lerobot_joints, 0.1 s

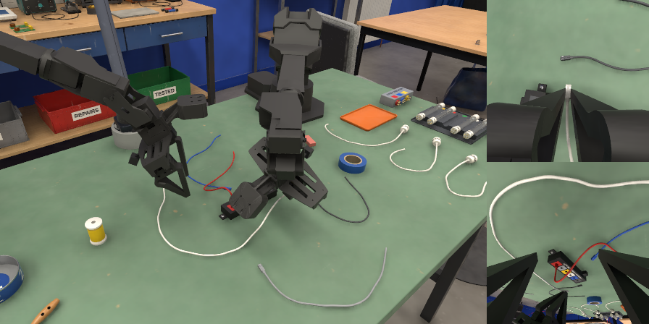R joints 61 23 92 0 37 -7, 318 3 869, 22 41 -89, -92 39 -5, 66. L joints 42 52 48 -5 111 -41, 416 175 841, -33 40 -85, 94 19 -28, 5. Camera 816 -196 1268, -69 46 -56, 54 84 1
{"right_j1.pos": 61.4, "right_j2.pos": 23.4, "right_j3.pos": 92.2, "right_j4.pos": 0.2, "right_j5.pos": 36.9, "right_j6.pos": -6.6, "right_grip.pos": 100, "left_j1.pos": 41.6, "left_j2.pos": 51.8, "left_j3.pos": 48.3, "left_j4.pos": -4.8, "left_j5.pos": 111.1, "left_j6.pos": -41.2, "left_grip.pos": 8}

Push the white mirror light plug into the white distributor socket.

{"right_j1.pos": 61.4, "right_j2.pos": 23.2, "right_j3.pos": 92.5, "right_j4.pos": 0.2, "right_j5.pos": 36.8, "right_j6.pos": -6.6, "right_grip.pos": 100, "left_j1.pos": 40.5, "left_j2.pos": 51.1, "left_j3.pos": 47.7, "left_j4.pos": 0.7, "left_j5.pos": 111.2, "left_j6.pos": -55.2, "left_grip.pos": 1}
